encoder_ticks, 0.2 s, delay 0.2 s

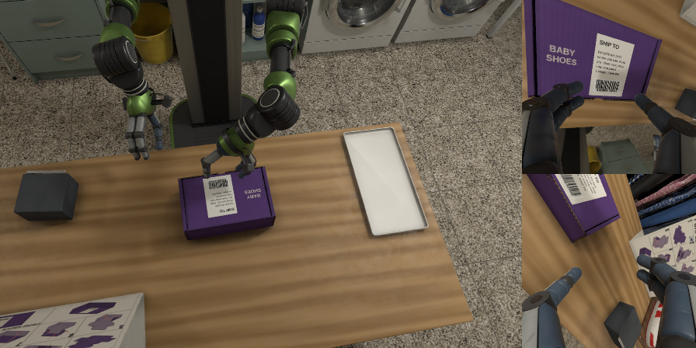R joints 0 -15 120 13 -93 15, 488 -195 169, 77 2 -64, 61 -34 72, 78, tips 0 -48 146, 12 47 147, -12 47 146. L joints -14 11 88 52 -72 104, 570 -16 150, 18 -28 -94, 12 -94 31, 72, tips 0 46 145, 12 -44 146, -12 -43 146. Torso joints 803. Base. Camera 973 -38 1010, -41 12 -91, 16 98 6
2052,1873,3415,2201,988,2220,78,0,-48,146,12,47,147,-12,47,146,1894,2174,3048,2645,1231,3232,72,0,46,145,12,-44,146,-12,-43,146,803,0,0,2048

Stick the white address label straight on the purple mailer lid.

2051,1874,3414,2201,989,2220,80,0,-49,146,12,48,147,-12,48,146,1963,2080,3251,2516,1128,3150,80,0,49,145,12,-49,147,-12,-48,147,803,0,0,2048
